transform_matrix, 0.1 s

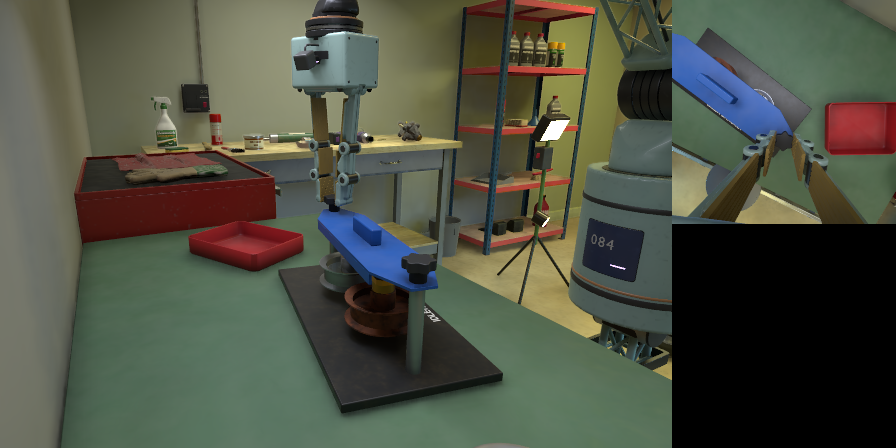R 785 -95 162, 0 0 -100, 34 -94 0, 31. Camera 1119 573 314, -43 -86 -28, -89 45 0
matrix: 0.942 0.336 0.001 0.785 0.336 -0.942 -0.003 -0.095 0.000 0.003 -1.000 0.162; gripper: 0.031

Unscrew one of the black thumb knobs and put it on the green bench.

matrix: 0.933 0.360 0.001 0.785 0.360 -0.933 -0.003 -0.095 0.000 0.003 -1.000 0.162; gripper: 0.000
